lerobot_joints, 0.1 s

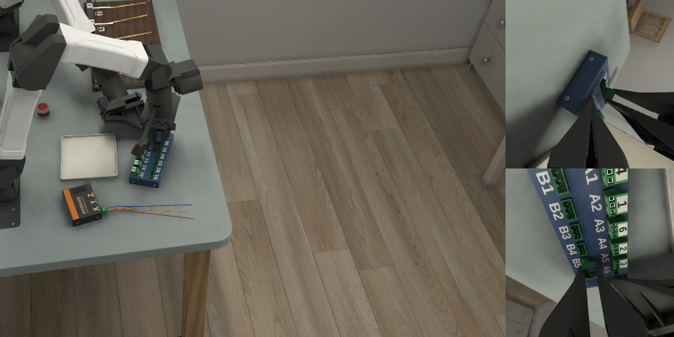R joints 10 19 97 56 76 -59, 416 -236 49, 8 25 -96, -94 35 1, 14. L joints 54 37 108 -26 76 -94, 406 -175 33, 30 -83 -47, 22 -41 88, 0. Camera 279 -1362 1248, 21 63 -75, 97 -22 9
{"right_j1.pos": 9.6, "right_j2.pos": 19.4, "right_j3.pos": 97.2, "right_j4.pos": 56.3, "right_j5.pos": 76.4, "right_j6.pos": -58.8, "right_grip.pos": 19, "left_j1.pos": 54.0, "left_j2.pos": 36.6, "left_j3.pos": 108.4, "left_j4.pos": -26.2, "left_j5.pos": 75.7, "left_j6.pos": -93.7, "left_grip.pos": 0}

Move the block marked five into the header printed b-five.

{"right_j1.pos": 9.6, "right_j2.pos": 19.7, "right_j3.pos": 97.2, "right_j4.pos": 56.2, "right_j5.pos": 76.4, "right_j6.pos": -59.1, "right_grip.pos": 5, "left_j1.pos": 54.0, "left_j2.pos": 36.6, "left_j3.pos": 108.4, "left_j4.pos": -26.2, "left_j5.pos": 75.7, "left_j6.pos": -93.7, "left_grip.pos": 0}
